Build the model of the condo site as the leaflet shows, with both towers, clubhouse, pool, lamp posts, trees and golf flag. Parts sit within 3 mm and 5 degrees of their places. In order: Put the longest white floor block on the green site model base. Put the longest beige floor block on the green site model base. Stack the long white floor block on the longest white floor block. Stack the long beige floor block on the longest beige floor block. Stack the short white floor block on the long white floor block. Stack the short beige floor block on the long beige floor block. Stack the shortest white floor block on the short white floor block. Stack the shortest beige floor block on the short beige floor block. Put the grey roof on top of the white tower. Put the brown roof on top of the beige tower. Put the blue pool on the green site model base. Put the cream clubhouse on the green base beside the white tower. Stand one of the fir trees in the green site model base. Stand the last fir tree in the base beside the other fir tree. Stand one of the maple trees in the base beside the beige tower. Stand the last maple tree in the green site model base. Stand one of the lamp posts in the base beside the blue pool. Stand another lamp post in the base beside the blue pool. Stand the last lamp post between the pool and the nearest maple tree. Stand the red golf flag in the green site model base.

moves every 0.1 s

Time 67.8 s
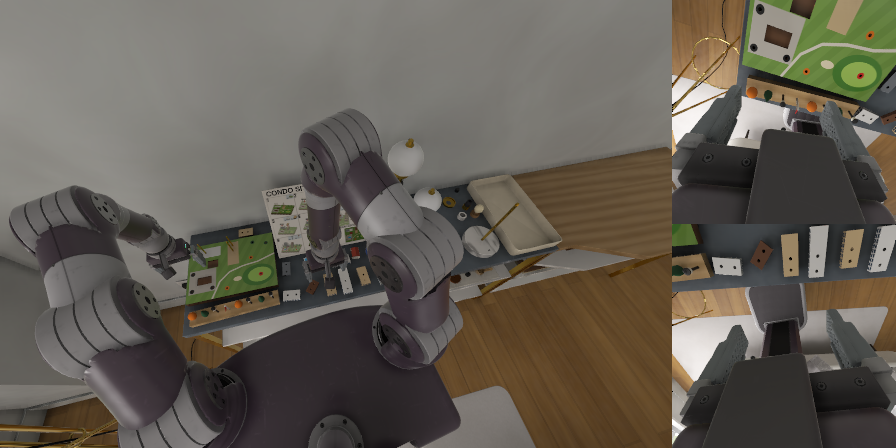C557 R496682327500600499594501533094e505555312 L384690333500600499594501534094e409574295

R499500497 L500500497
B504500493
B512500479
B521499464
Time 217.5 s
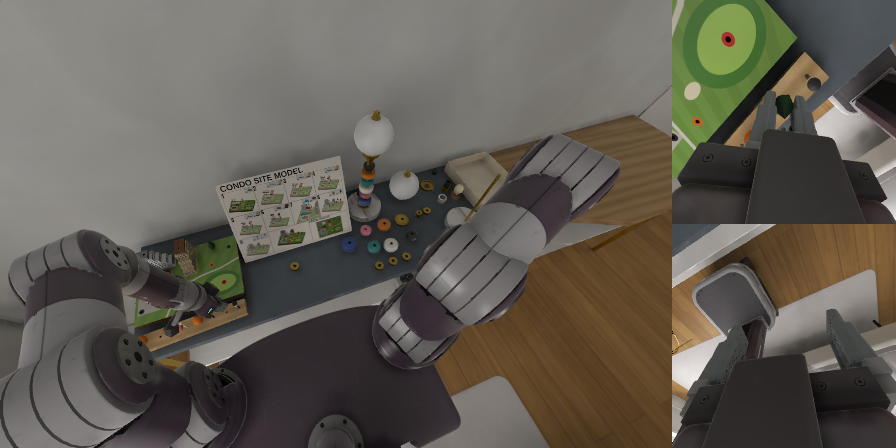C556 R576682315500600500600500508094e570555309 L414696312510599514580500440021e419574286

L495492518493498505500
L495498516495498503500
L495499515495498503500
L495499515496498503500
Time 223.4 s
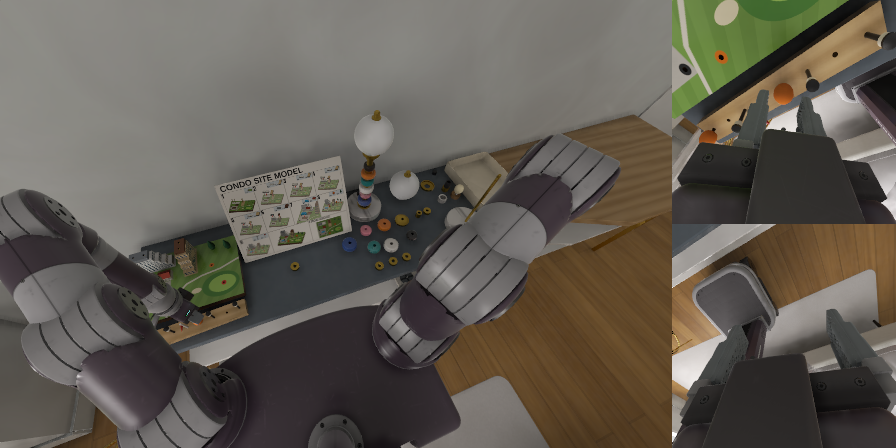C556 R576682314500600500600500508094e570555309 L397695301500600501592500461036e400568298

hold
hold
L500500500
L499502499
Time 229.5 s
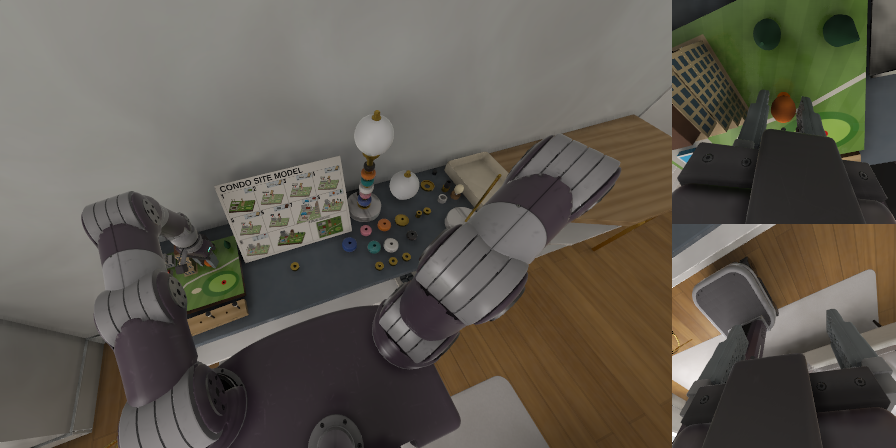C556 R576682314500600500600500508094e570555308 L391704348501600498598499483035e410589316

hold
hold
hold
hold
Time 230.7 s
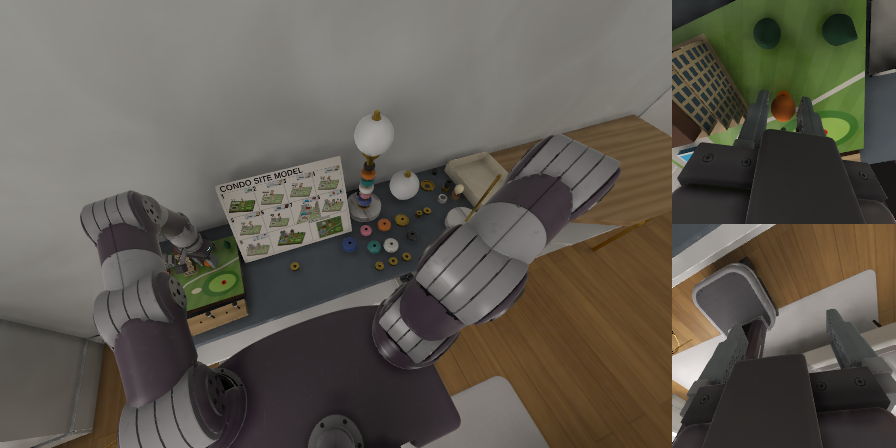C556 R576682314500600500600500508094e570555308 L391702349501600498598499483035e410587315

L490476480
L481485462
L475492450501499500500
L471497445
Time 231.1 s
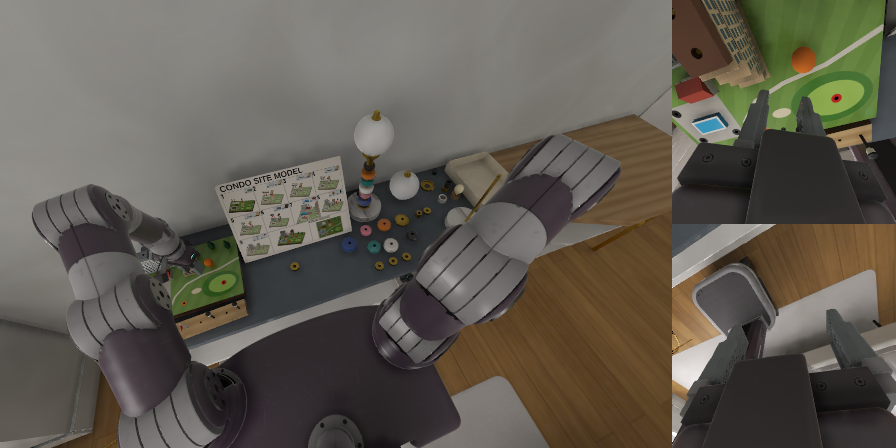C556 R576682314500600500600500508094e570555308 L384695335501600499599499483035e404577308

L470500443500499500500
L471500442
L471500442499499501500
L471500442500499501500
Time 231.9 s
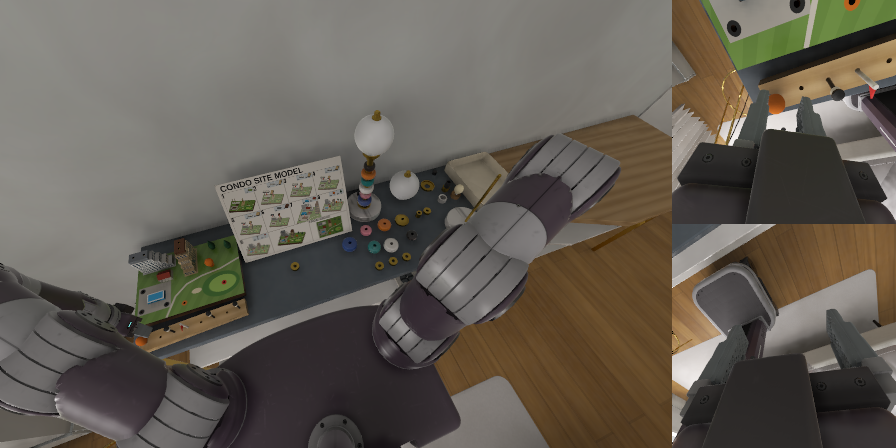C556 R577682314500600500600500508094e571555309 L361695289501600501599499485035e383572279

L492499484
hold
hold
hold
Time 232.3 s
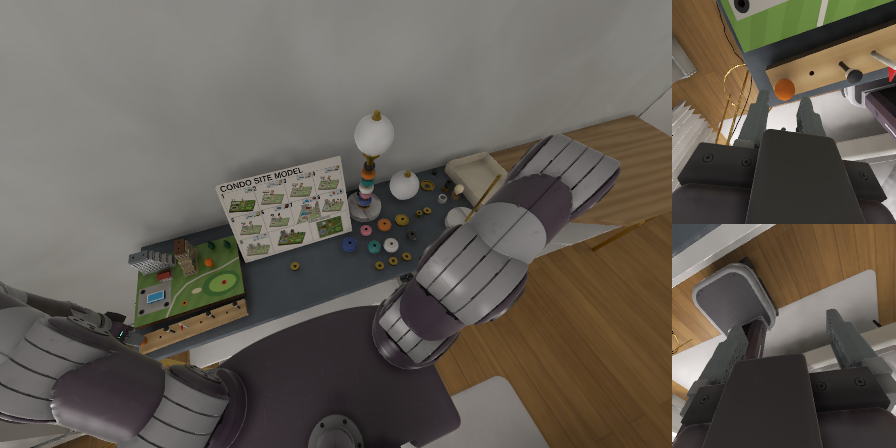C556 R576682314500600500600500508094e571555309 L359695285500600500599500485035e382572276

L501503500500499501500
L501508501
L501515501
L501519500
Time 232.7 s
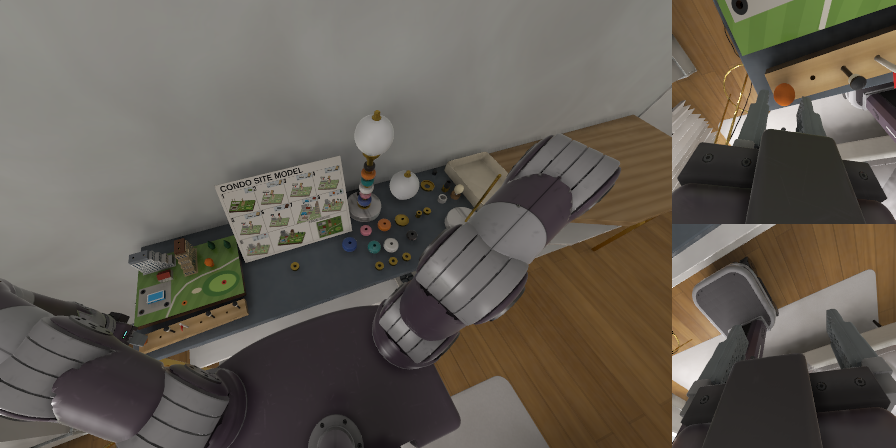C556 R576682314500600500600500508094e570555309 L359699286500600500599500486035e381575277

L501517499
L500512499
L501507499
L500503500
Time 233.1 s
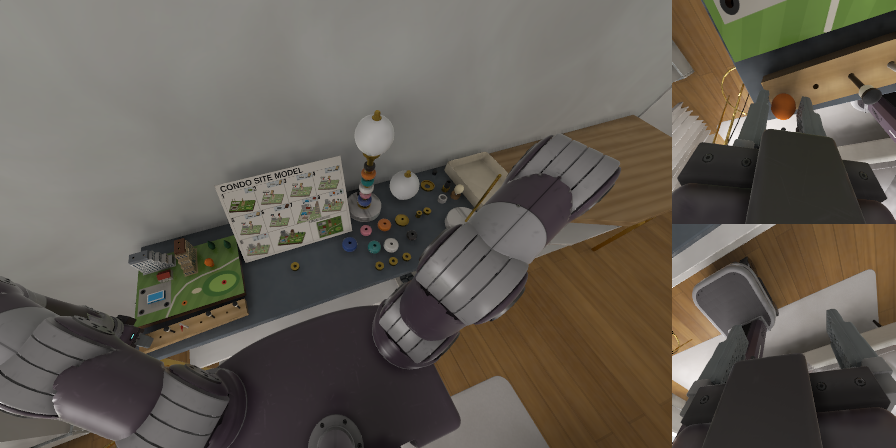C556 R577682314500600500600500508094e571555309 L360705286500600500599500486035e379581278

hold
hold
hold
L501499499500500500465
hold
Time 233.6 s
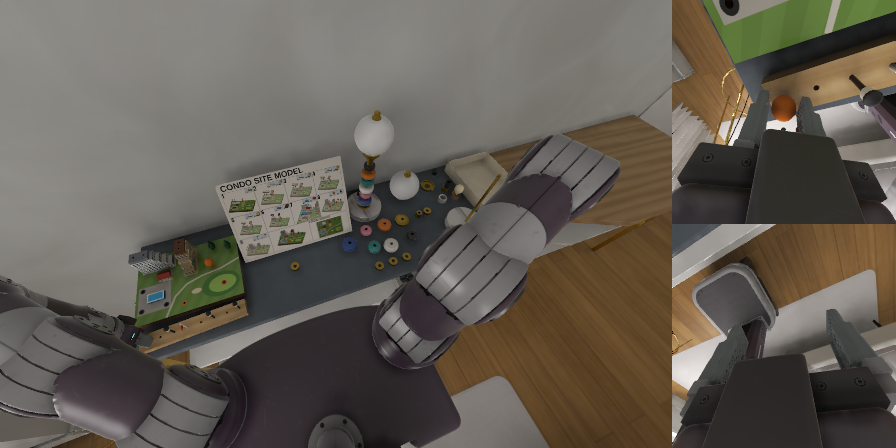C556 R577682314500600500600500508094e571555309 L360705286500600500599500486030e379581278

hold
hold
L500498500
L500495500
L501490500
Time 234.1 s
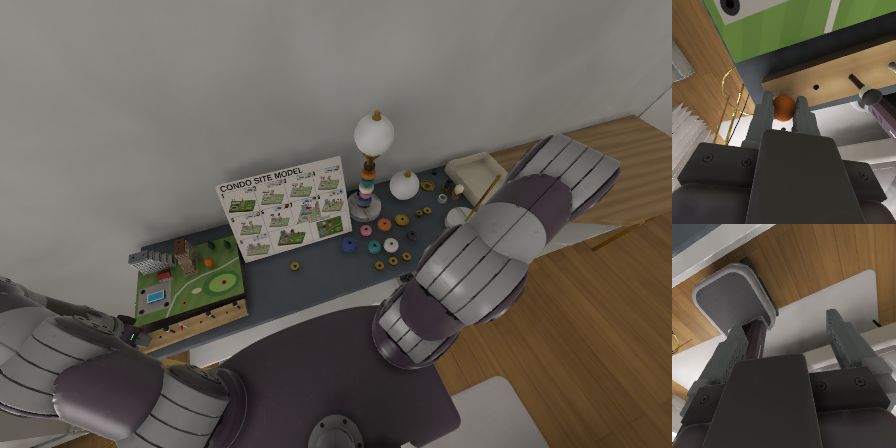C556 R577682314500600500600500508094e571555309 L360704286500600500599500486026e379580278

L501485499
L504481504500499500500
L509478512500497500500
L517480525500494500500
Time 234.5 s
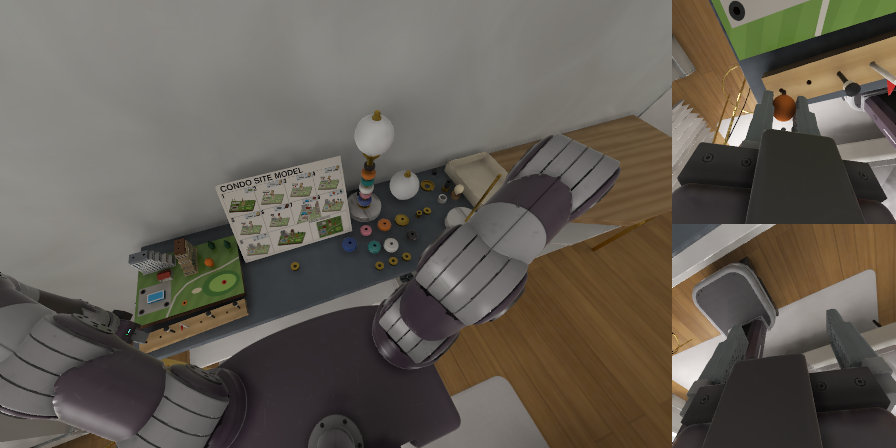C556 R577682314500600500600500508094e571555309 L361697288499600500599501488026e383573279

L526488538500492499500
L531495546500490499500
L532498548501490499500
L528498541501491499500
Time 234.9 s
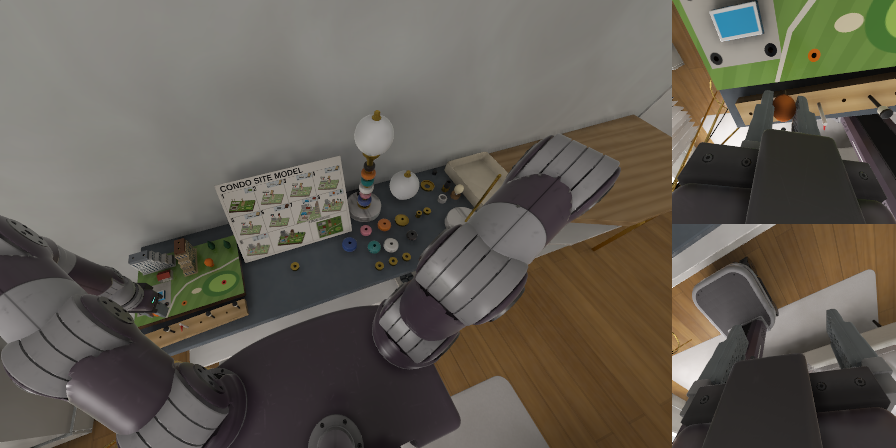C556 R576682314500600500600500508094e570555309 L373693306499600499600501502026e393571292

L520499529501494499500
L512499517501496500500
hold
hold
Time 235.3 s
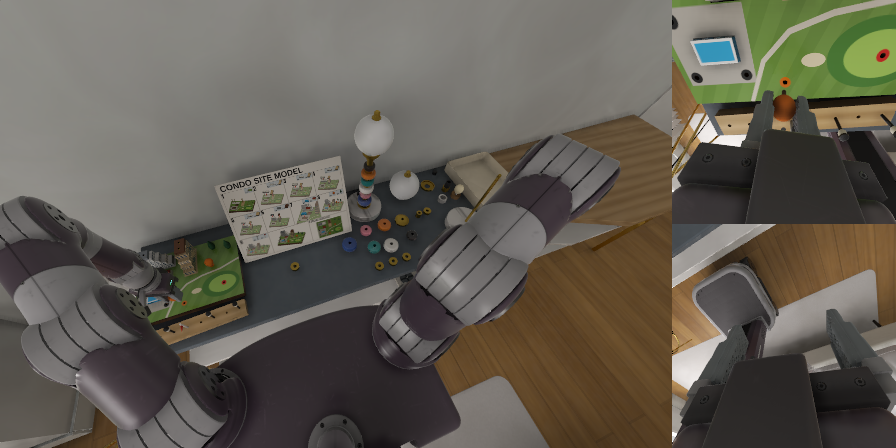C556 R576682314500600500600500508094e570555309 L378693315499600499600501509026e397571297

hold
hold
L501508500499500499500
L501516500
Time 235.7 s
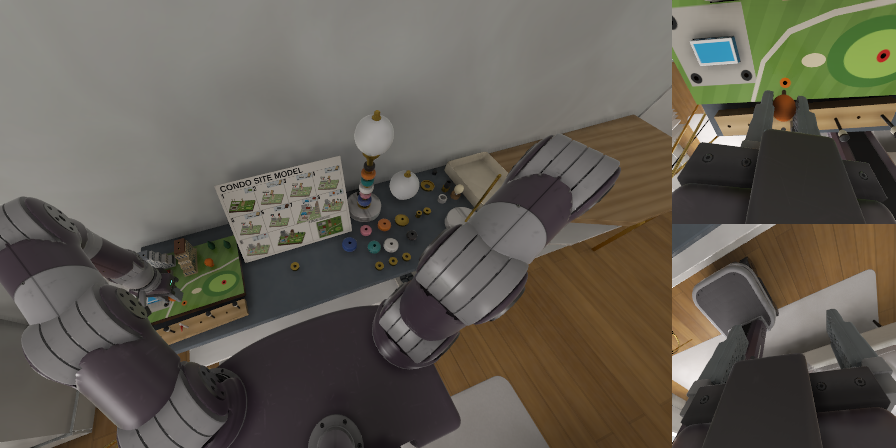C556 R576682314500600500600500508094e570555309 L378695315500600499600500509026e397572298

L501516499499500499500
L500510499
L500505499
L500504499
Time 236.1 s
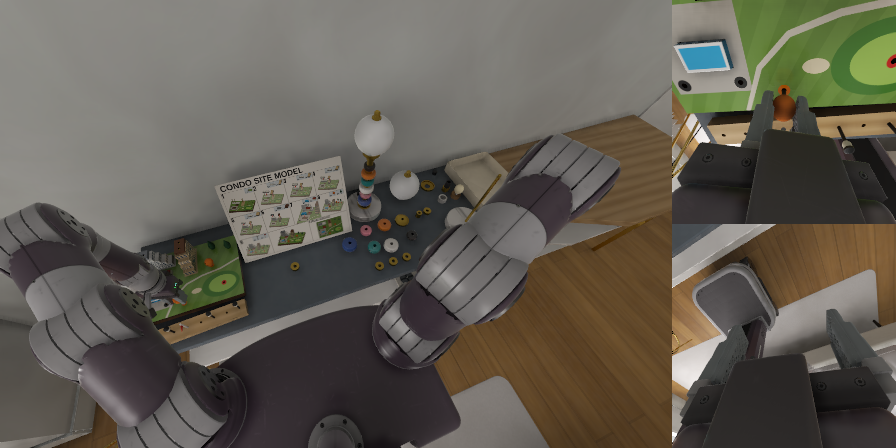C556 R576682314500600500600500508094e571555309 L379700315501600498600499509026e396577299

L501504499
L501504499
hold
hold
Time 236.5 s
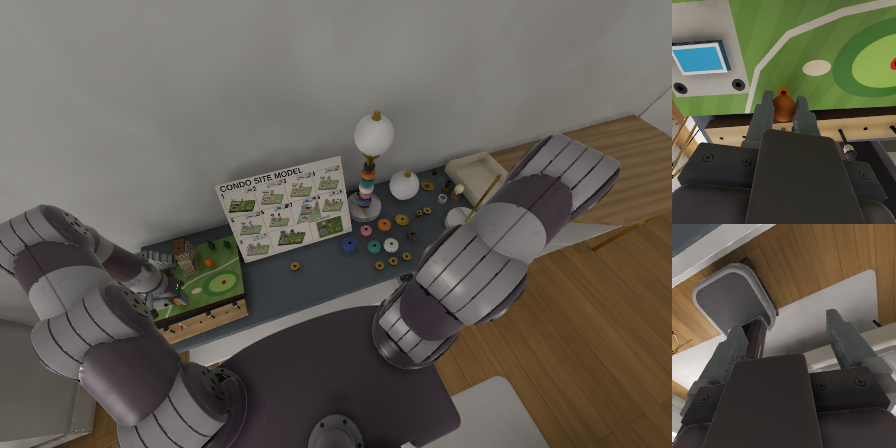C556 R576682314500600500600500508094e570555309 L379702315501600498600499509026e395579300

hold
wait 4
L500504499
L500509499
L500507499
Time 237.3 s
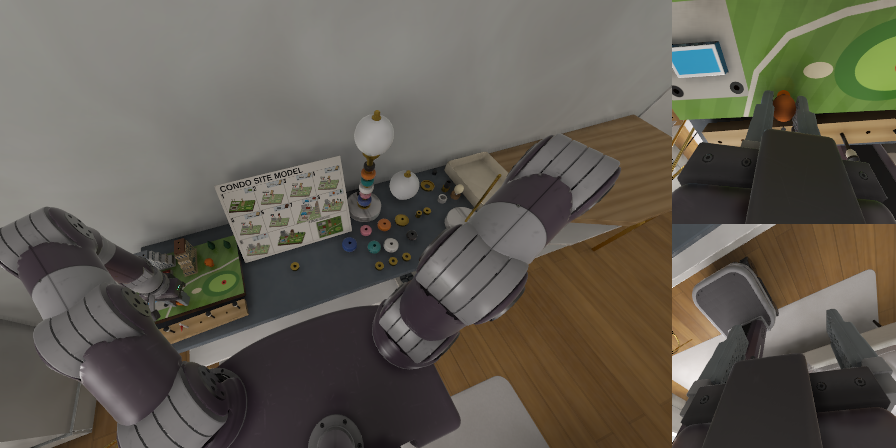C556 R576682314500600500600500508094e570555309 L379704315501600498600499509026e395580300

L500502499500500500510
hold
hold
hold
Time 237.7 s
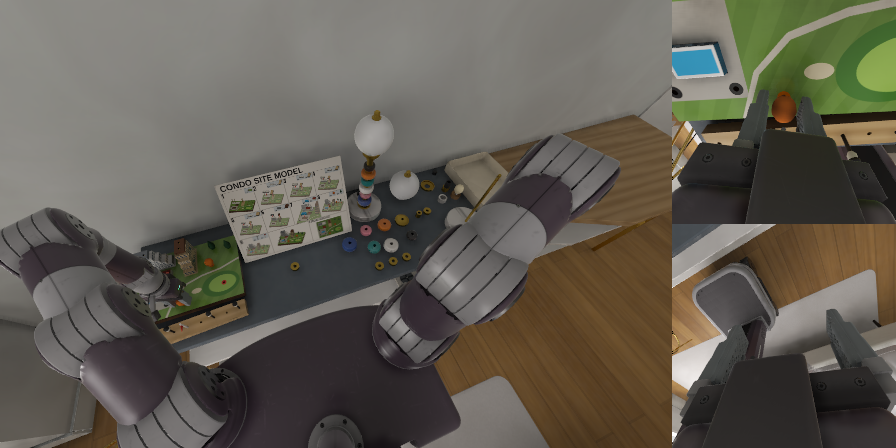C556 R576682314500600500600500508094e570555309 L379704315501600498600499509036e395581300

hold
hold
L500486499
L500474497
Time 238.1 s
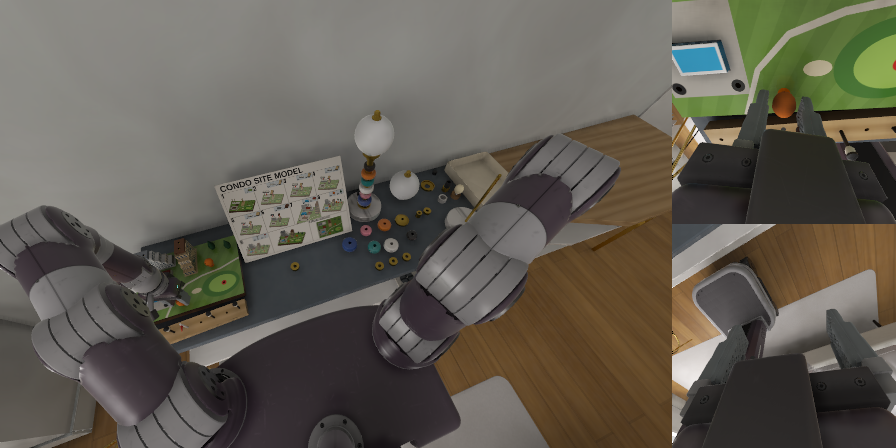C556 R577682314500600500600500508094e571555309 L379701315501600498600499509036e395579299

L500473484501500501500
L500479469501499501500
L499486459501498500500
L498491457501498500488
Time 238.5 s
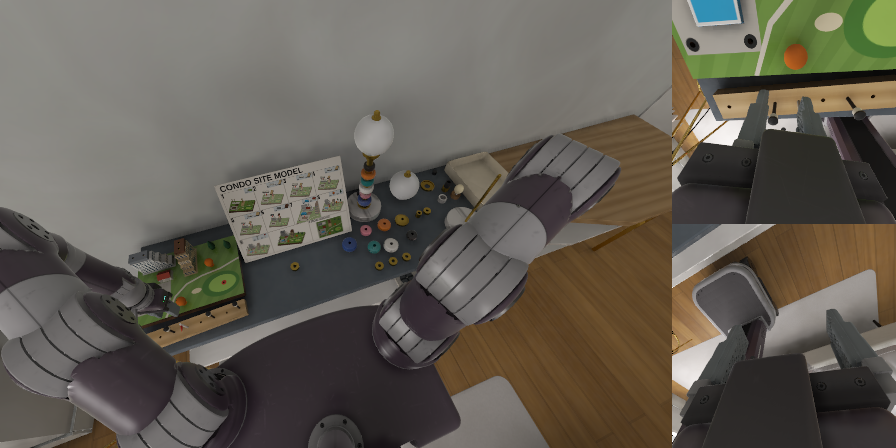C556 R576682314500600500600500508094e570555309 L379693301500600500599500511035e394569291

L499495465500498500500
L500497477
L500498489
L500499496
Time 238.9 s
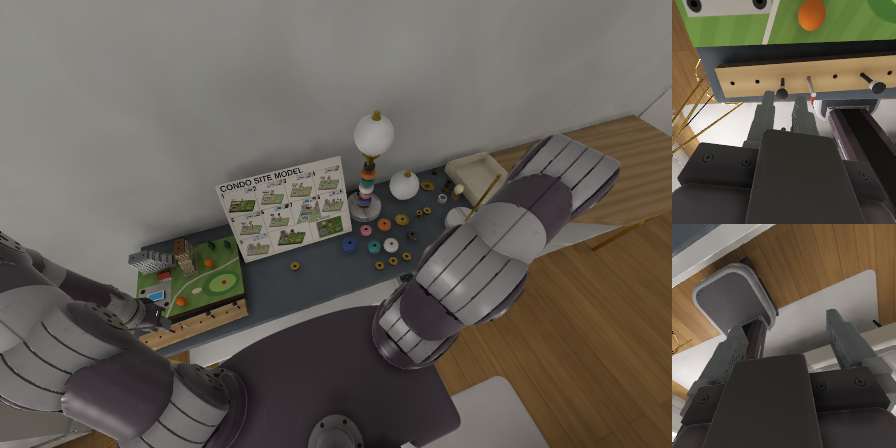C556 R576682314500600500600500508094e570555309 L378692293500600500599500512024e392566285

hold
hold
L500503499
L499508498
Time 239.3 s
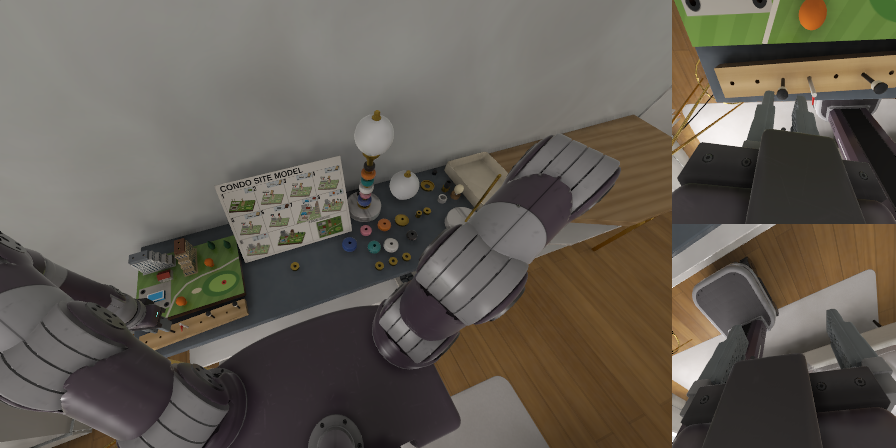C556 R576682314500600500600500508094e570555309 L378693293500600500599500512024e391567285

L499512498
L499514499
L500513500
L501511500
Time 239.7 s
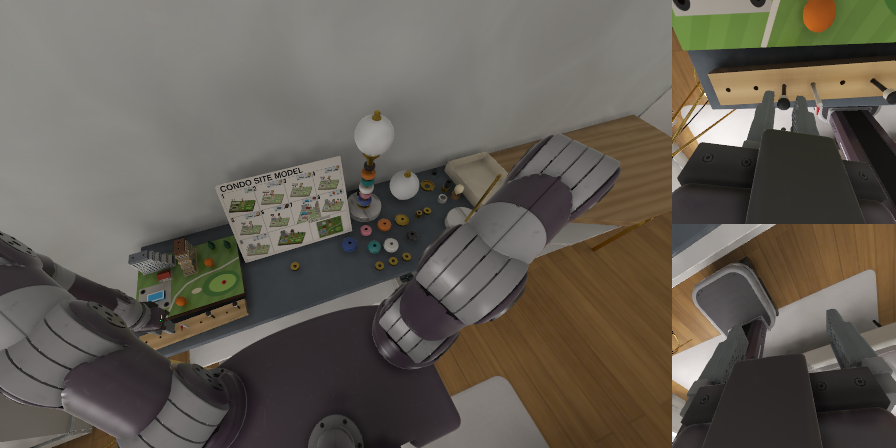C556 R577682314500600500600500508094e571555309 L378699293500600500599500512024e389572286

L501507499
L500503499
L500501499
hold
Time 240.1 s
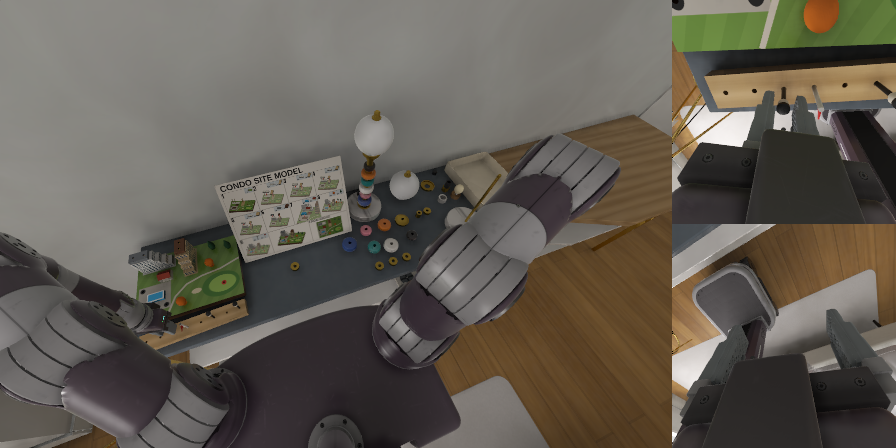C556 R576682314500600500600500508094e570555309 L378700293500600500599500512024e388574287

hold
hold
L500499500500500500477
hold
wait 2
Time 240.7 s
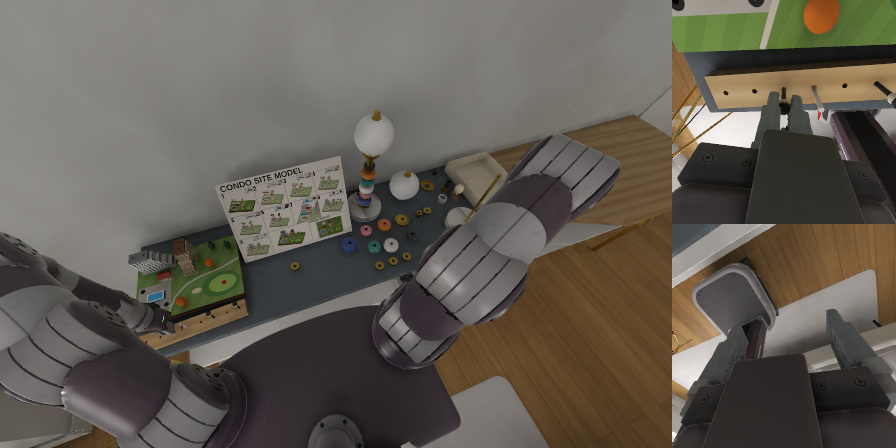C556 R576682314500600500600500508094e570555309 L378700293500600500599500512013e388574287

L501498499
L501494499
L500490500
L500485500
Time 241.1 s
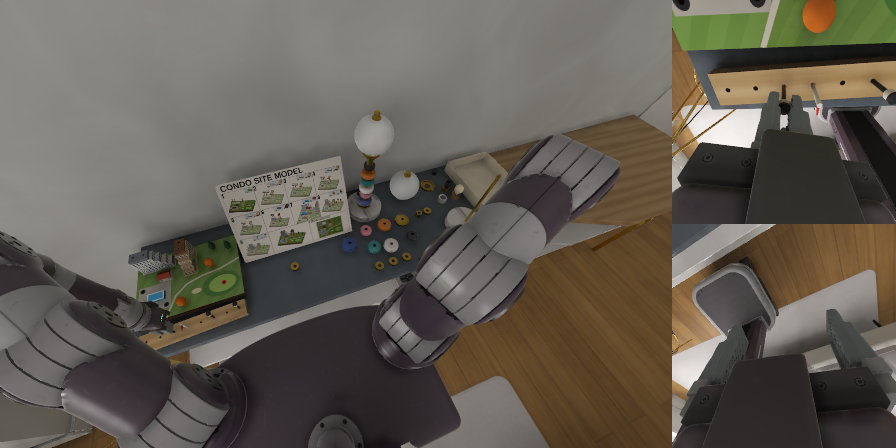C556 R576682314500600500600500508094e570555309 L378697293500600500599500512013e389572286

L496481503500499500500
L488478510500498500500
L477482520500496500500
L465489530500494500500
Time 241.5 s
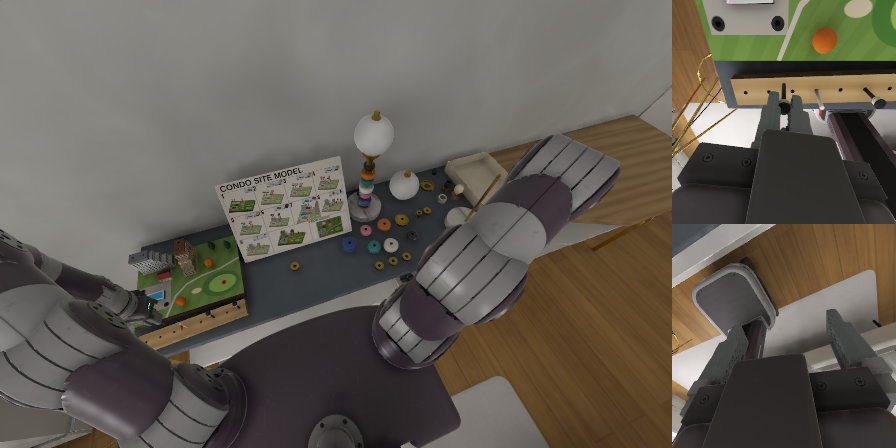C556 R576682314500600500600500508094e570555309 L371690299500600500599500517013e391567286

L457496536501492500500
L455498537501492500500
L456498537501492501500
L457497537501492501500
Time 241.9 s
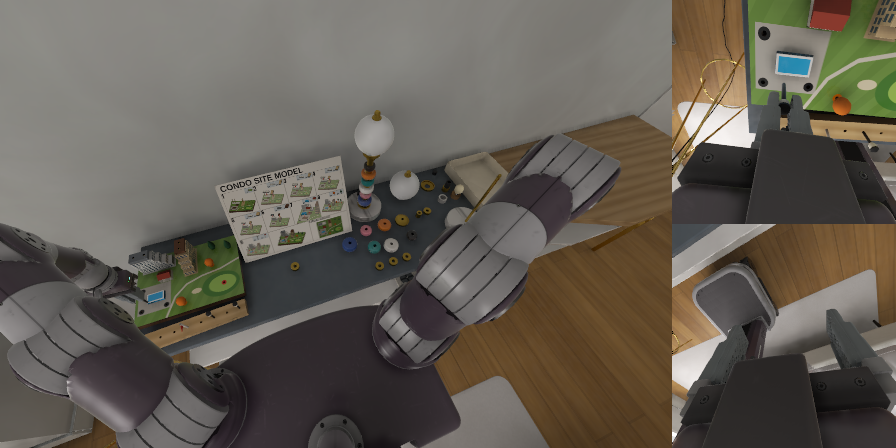C556 R577682314500600500600500508094e571555309 L352689315501600500596500528013e388576290

L463498532501494501500
L473499523501496501500
L484499513501497501500
hold
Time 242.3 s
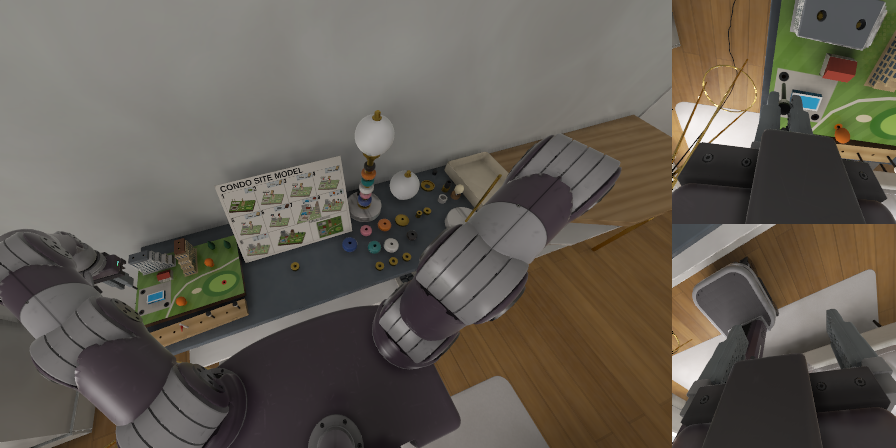C556 R577682314500600500600500508094e571555309 L341688324500600500594500534013e385587293

hold
hold
hold
L500509499500500499500
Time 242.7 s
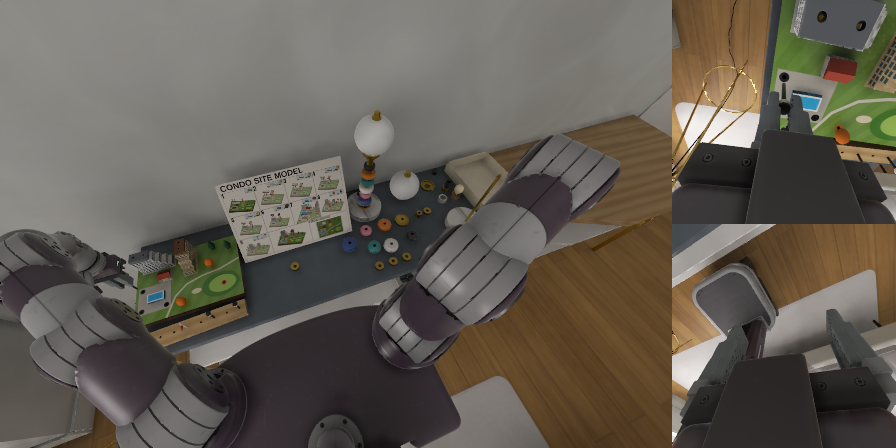C556 R576682314500600500600500508094e571555309 L341689324500600500594500534013e385587293

L500517499
L500516499
L500509499
L501506499
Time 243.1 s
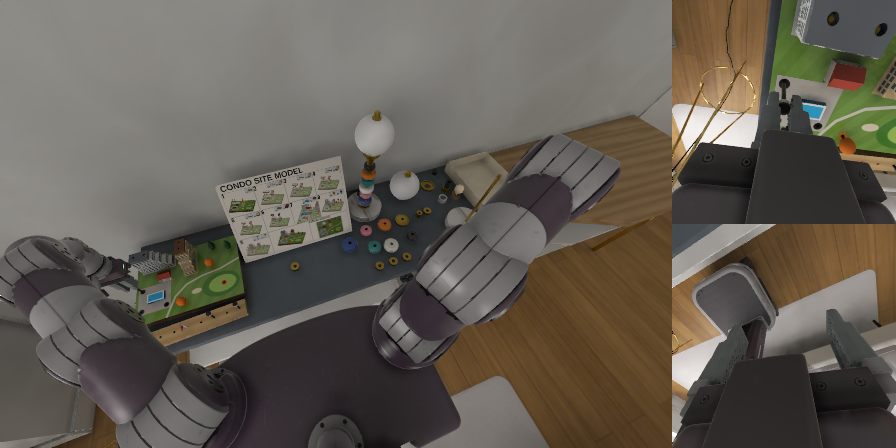C556 R577682314500600500600500508094e571555309 L341695324501600500594499534013e384592293

L501504499
L501504499
L501504499
hold
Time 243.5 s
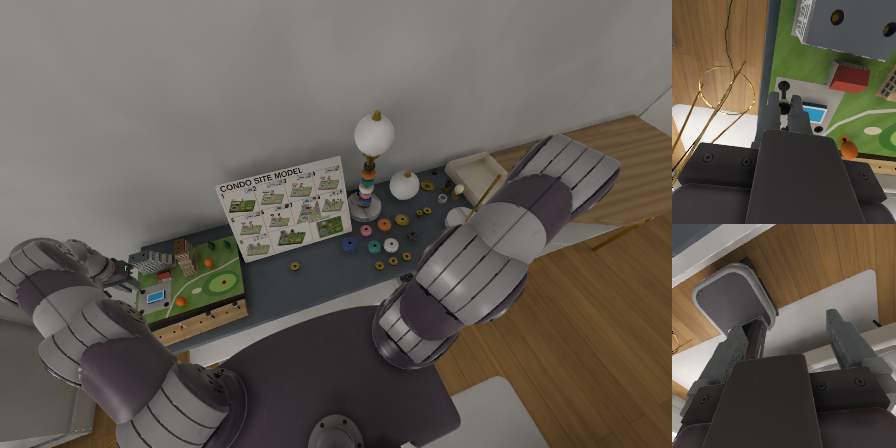C556 R577682314500600500600500508094e571555309 L341697324501600500594499534013e384594293

hold
hold
L498504501499500498500
L497509501498500496500
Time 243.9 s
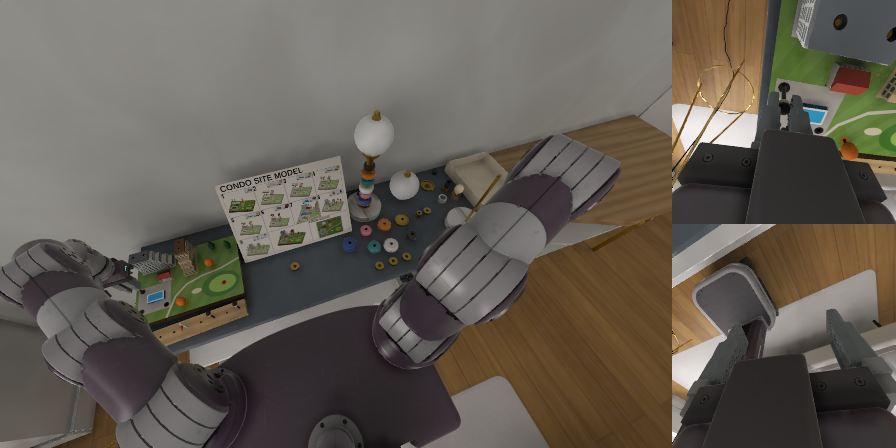C556 R576682314500600500600500508094e570555309 L341699324503600499594497534013e383596294

L498507501
L499502500500500500510
hold
hold
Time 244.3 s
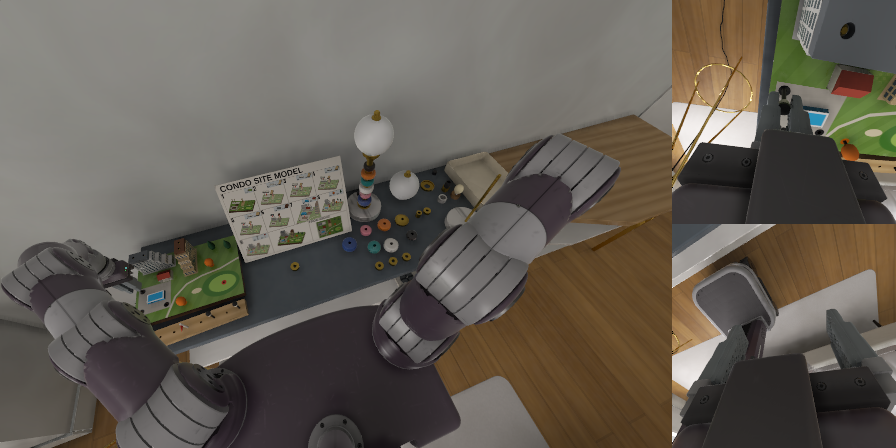C556 R576682314500600500600500508094e570555309 L340700324505600498594496534013e383600294

hold
L500501499500500500500
hold
hold
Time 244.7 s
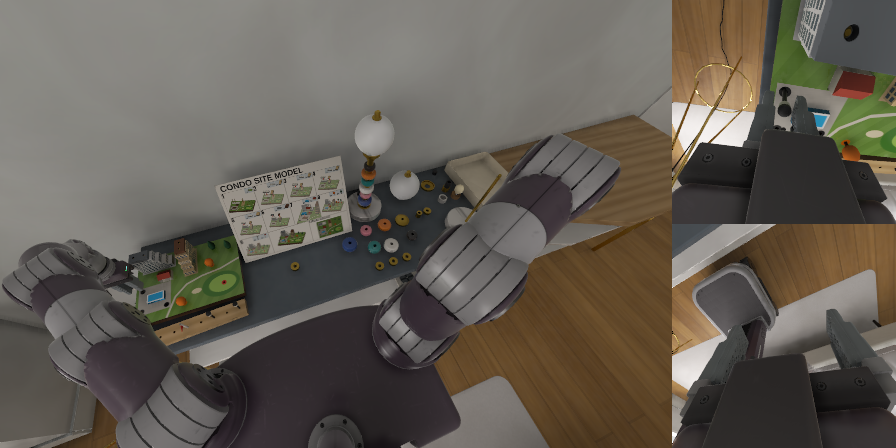C556 R577682314500600500600500508094e571555309 L340700324505600498594496534023e383601294

hold
hold
L500489500
L503479499
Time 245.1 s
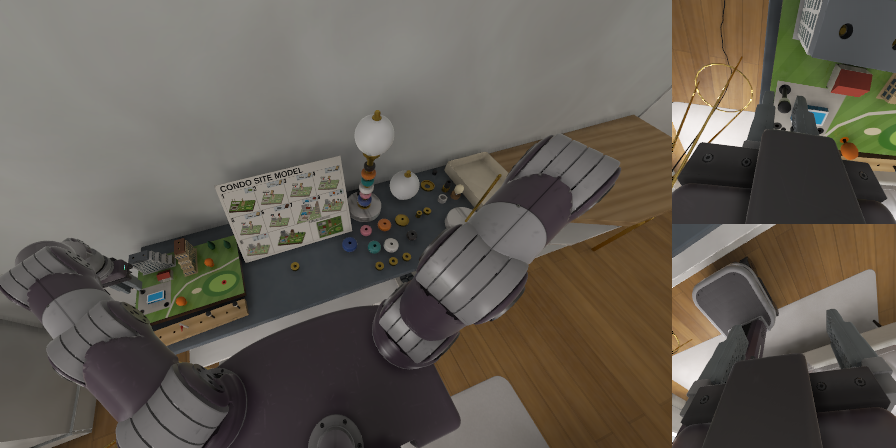C556 R577682314500600500600500508094e571555309 L340697324505600498594496534023e383599294

L517476494
L533479489500499501500
L547487485
L557496482500499500500
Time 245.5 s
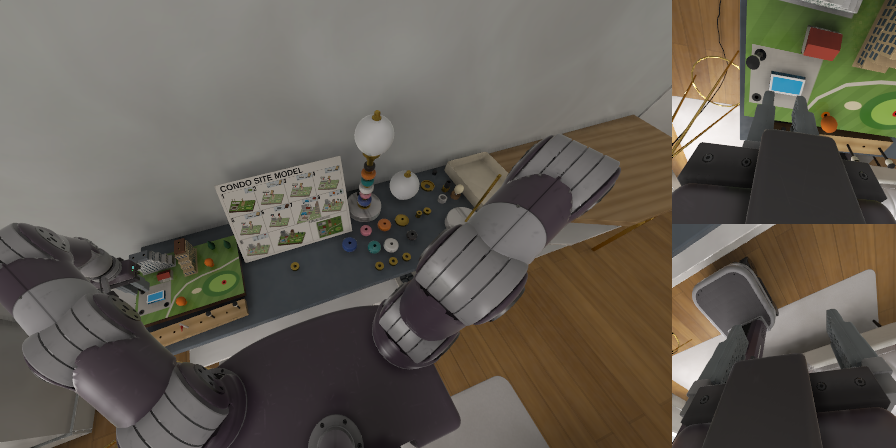C556 R577682314500600500600500508094e570555309 L356691320503600499594498535023e388581293

L561501481501499500500
L561502481500499501500
L561501480500499501500
L561501481500499501500
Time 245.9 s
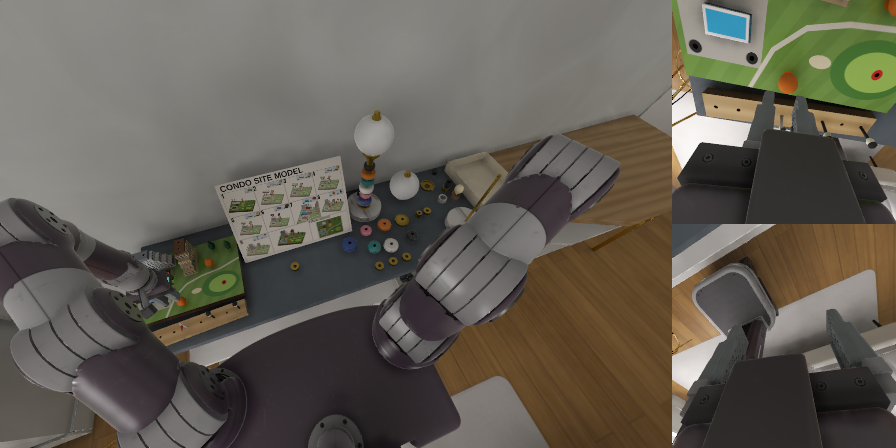C556 R577682314500600500600500508094e570555309 L382691312500600500593500536023e398569295

L561502481500499501500
L559502481500499500500
L547501484500499499500
L532501489500499499500
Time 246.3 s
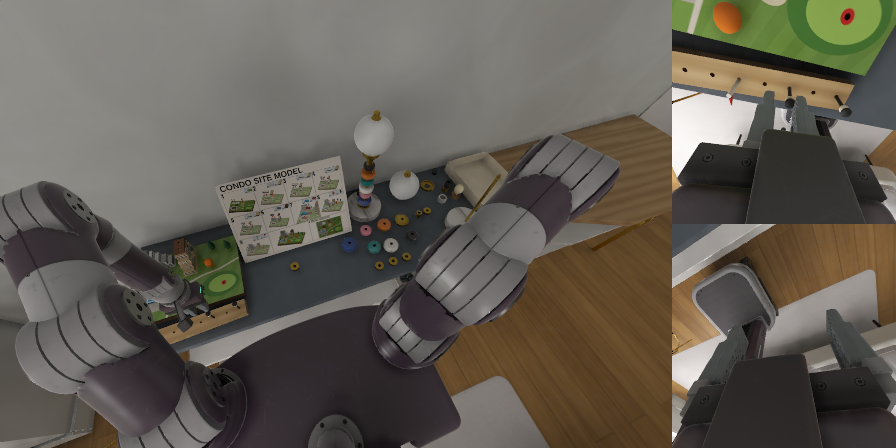C556 R576682314500600500600500508094e570555309 L403692305500600500593500537023e407565299

L516501494
L505501497
Le496499508
hold
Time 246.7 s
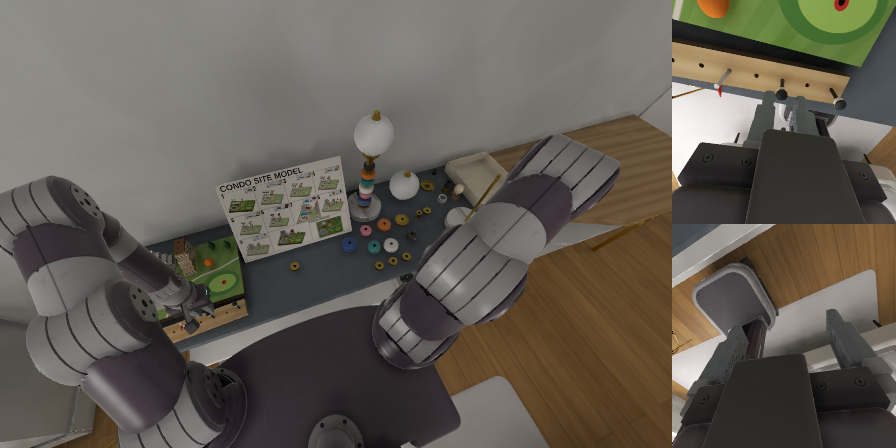C556 R576682314500600500600500508094e570555309 L406692304500600500593500538023e409565301

hold
hold
L499502498
L498505498
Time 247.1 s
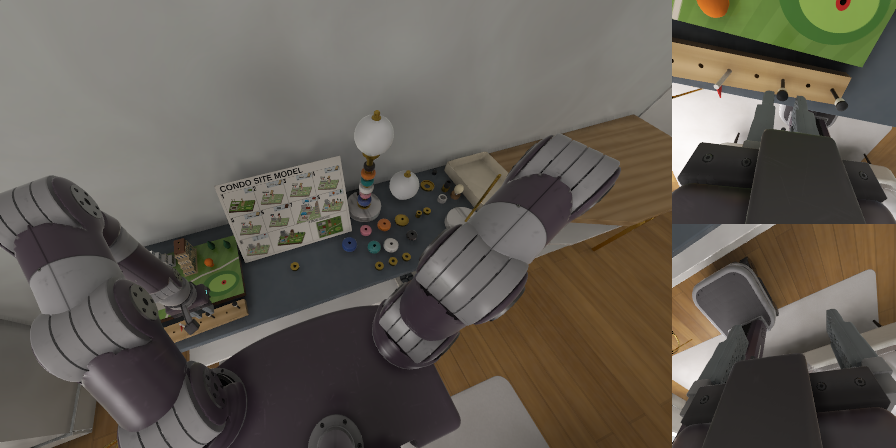C556 R576682314500600500600500508094e570555309 L406693304500600500593500538023e408565302

L499510498
L500514499
L500514499
L500511499
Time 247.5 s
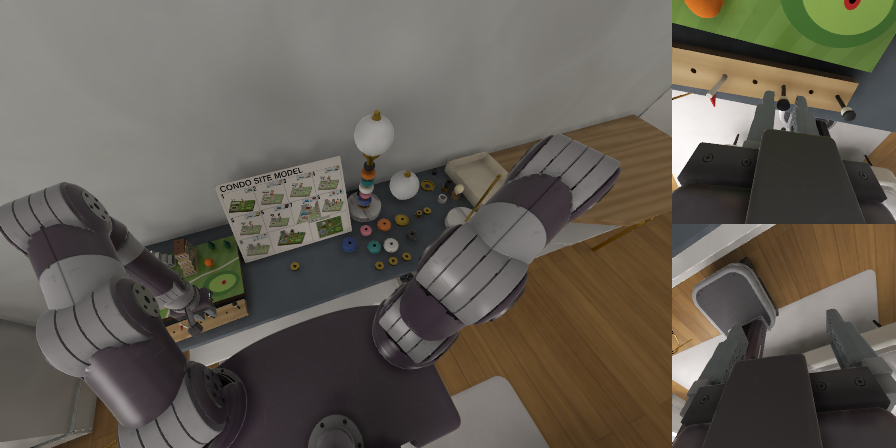C556 R576682314500600500600500508094e570555309 L406699304500600500593500538023e406571303

L500507499
L500503499
L500501499
hold
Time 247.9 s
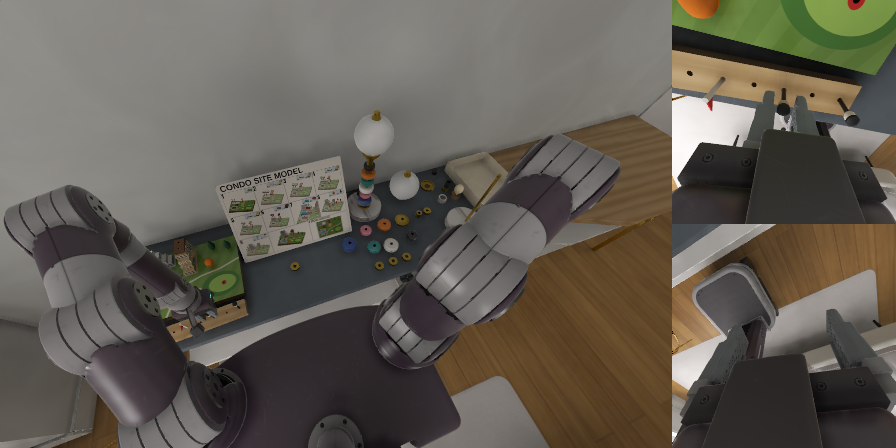C556 R576682314500600500600500508094e570555309 L406700304500600500593500538023e405573304

hold
hold
L500499500500500500477
hold
hold
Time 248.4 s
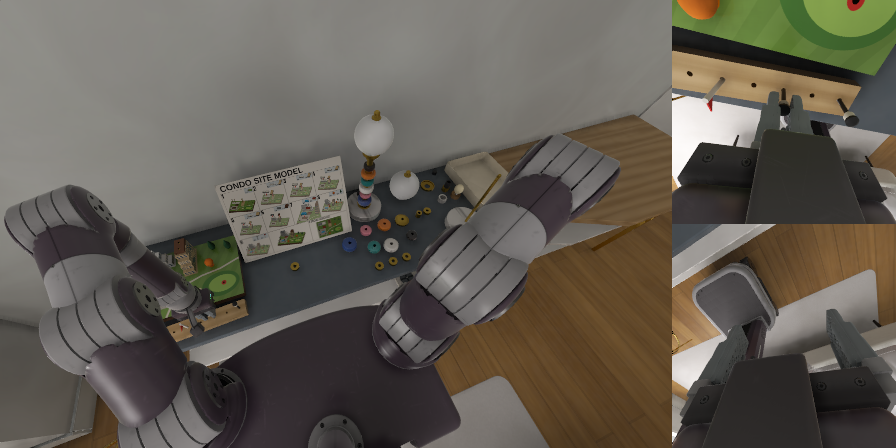C556 R576682314500600500600500508094e570555309 L406700304500600500593500538014e406573304

hold
L500498499
L500494499
L500490499
L500486499
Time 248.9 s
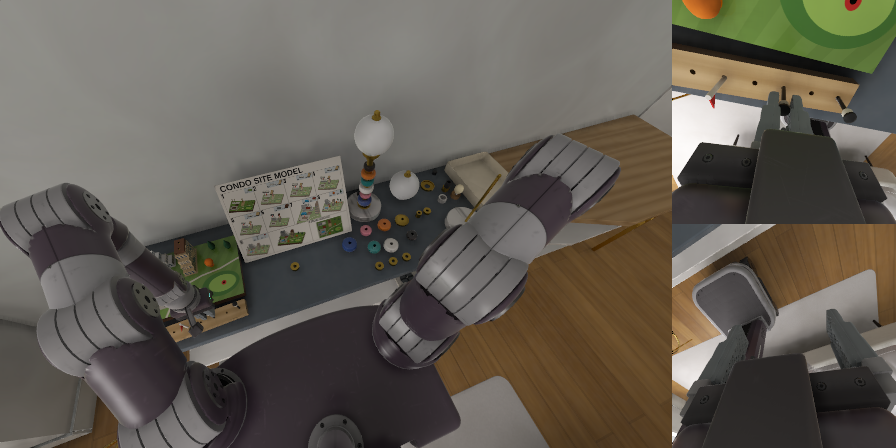C556 R576682314500600500600500508094e570555309 L406698304500600500593500538014e406571303

L493482499501495500500
L482479500500487500500
L468482501500476500500
L454490503500466500500
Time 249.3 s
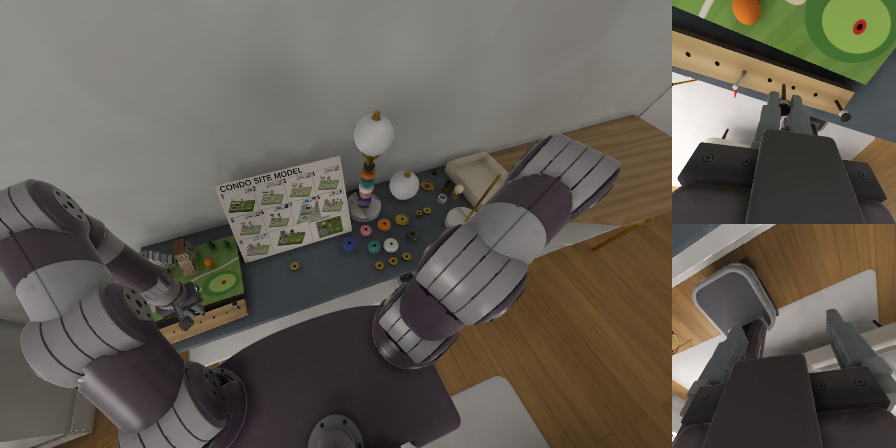C556 R576682314500600500600500508094e570555309 L398690304500600500583500555014e404564297

L447496503500461500500
L444499502500459500500
L444499503500458501500
L444498503500459501500
